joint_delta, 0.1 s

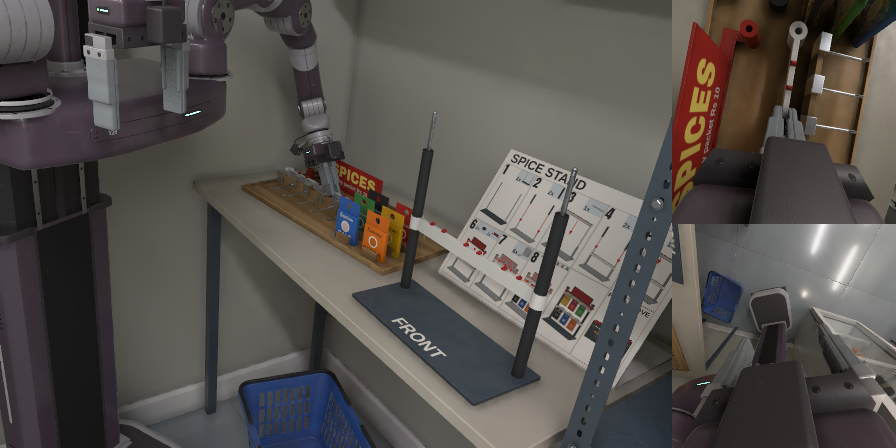R joints 0 -4 2 136 1 46 0, 297 -184 418, 1 1 -100, 0 -100 -1, 94. L joints 91 72 26 56 -139 -45 34, 158 601 48, 47 -18 -86, -35 -94 0, 8. Torso joints 860. Base. Camera 795 -683 601, -40 82 -41, 88 47 10

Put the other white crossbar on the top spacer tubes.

R502500500500501500498500 L504423516559490494496492 B500500500
